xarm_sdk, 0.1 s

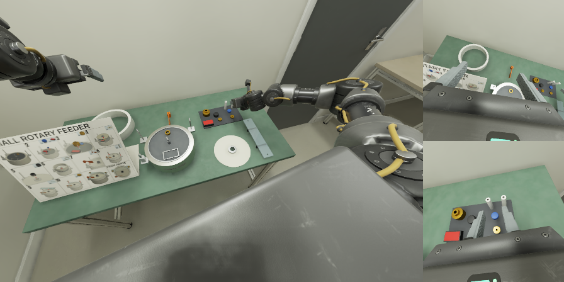R 650 -410 925, 78 -3 -63, -4 -100 0, 37. L 604 180 1234, 74 -4 -67, -5 -100 0, 110. Base. Camera 115 -28 1474, 51 -22 -83, -40 -92 0
right.set_servo_cartesian([650.0, -410.2, 925.3, -179.6, -51.0, -2.5])
right.set_gripper_position(286)
left.set_servo_cartesian([603.5, 180.1, 1234.1, -179.9, -47.9, -3.0])
left.set_gripper_position(850)
base.move(0.0, 0.0, 0.0)

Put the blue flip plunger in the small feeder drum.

right.set_servo_cartesian([673.0, -405.2, 890.2, -179.8, -49.9, -6.8])
left.set_servo_cartesian([603.2, 179.5, 1233.6, -179.7, -47.9, -3.2])
